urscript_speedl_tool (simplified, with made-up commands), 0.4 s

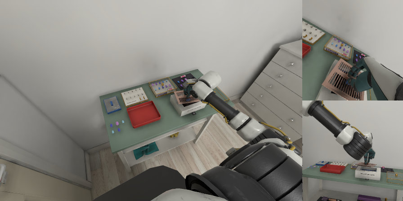R 218 585 541, -4 100 -1, -18 0 98, 5, tips 15 37 123, 24 57 126, 6 56 125, -10 42 56, -22 42 51. Base. Camera 691, 0 77 64, 100 0 0

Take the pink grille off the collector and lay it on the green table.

speedl(in_tool([0.068, -0.010, 0.002, -0.03, -0.01, 0.71]), a=5)
rq_move(255)
set_thumb([0.000, 0.000, 0.000])
set_index([0.000, 0.000, 0.000])
set_middle([0.000, 0.000, 0.000])
set_ring([0.000, 0.000, 0.000])
set_little([0.000, 0.000, 0.000])
set_base([0.000, 0.000, 0.000])
